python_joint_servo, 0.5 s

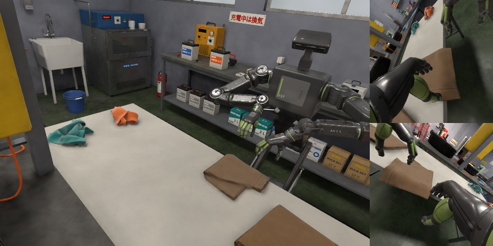R joints 53 36 -86 144 3 -105 94, 354 -76 896, 25 10 -96, 97 -6 25, 73, tips 15 3 124, 21 91 126, 4 91 125, -13 92 122, -27 93 108. L joints 82 49 -94 112 72 -41 1, 466 94 908, 17 -2 -99, -43 90 -9, 73, tips 15 -3 124, 21 -91 125, 4 -91 126, -12 -92 121, -27 -93 108. Torso joints 408. Base. Camera 1442 399 1549, -66 -58 -47, -69 72 8
right.servo_j([0.917, 0.636, -1.508, 2.505, 0.059, -1.828, 1.649])
right.gripper.move(0.073)
right.move_thumb(0.015, 0.003, 0.124)
right.move_index(0.021, 0.091, 0.126)
right.move_middle(0.004, 0.091, 0.125)
right.move_ring(-0.013, 0.092, 0.122)
right.move_little(-0.027, 0.093, 0.108)
left.servo_j([1.427, 0.861, -1.638, 1.956, 1.262, -0.713, 0.016])
left.gripper.move(0.073)
left.move_thumb(0.015, -0.003, 0.124)
left.move_index(0.021, -0.091, 0.125)
left.move_middle(0.004, -0.091, 0.126)
left.move_ring(-0.012, -0.092, 0.121)
left.move_little(-0.027, -0.093, 0.108)
torso.move(0.408)
base.move(0.000, 0.000, 0.000)

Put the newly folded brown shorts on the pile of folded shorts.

right.servo_j([0.903, 0.649, -1.550, 2.509, -0.041, -1.799, 1.655])
right.gripper.move(0.078)
right.move_thumb(0.015, 0.001, 0.124)
right.move_index(0.021, 0.093, 0.126)
right.move_middle(0.004, 0.094, 0.125)
right.move_ring(-0.013, 0.094, 0.122)
right.move_little(-0.027, 0.095, 0.107)
left.servo_j([1.368, 0.912, -1.610, 2.029, 1.099, -0.663, 0.185])
left.gripper.move(0.078)
left.move_thumb(0.015, 0.000, 0.124)
left.move_index(0.021, -0.093, 0.125)
left.move_middle(0.004, -0.093, 0.126)
left.move_ring(-0.012, -0.094, 0.121)
left.move_little(-0.027, -0.095, 0.107)
base.move(0.000, 0.001, -0.001)
